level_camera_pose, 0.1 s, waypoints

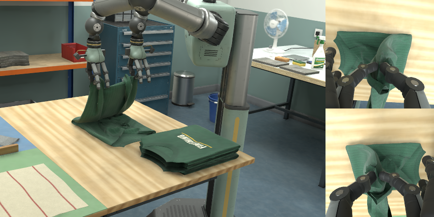R -90 497 1918, 0 100 1, 63 1 -78, 1, tips 0 -14 144, 23 78 145, 0 5 145, -23 78 145. L -261 496 1781, 1 100 1, -64 0 77, 0, tips 0 8 145, 23 -80 145, 0 -10 147, -23 -78 145. Base. Camera 733, 2 32 95, 100 -8 0
R477624729500600501563501422001t500500500i500500500m500500500r500500500 L435624695501600501436500577000t500500500i500500500m500500500r500500500 B500500500

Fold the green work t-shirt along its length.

R479625728500600501563500422000t500517492m500476486 L436625694500600500436500577000t500481489m500530483
